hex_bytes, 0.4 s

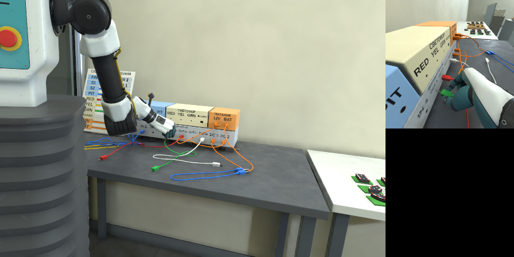R -91 332 1260, 18 79 58, 96 0 -29, 4, tips 18 32 124, 16 58 125, 7 45 62, -10 43 56, -22 42 51. Base. Camera 395, 1 23 97, 100 -6 0

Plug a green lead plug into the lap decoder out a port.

84B8088467CC7FB846FFF800800800800800800800800800800800800800800800800800800
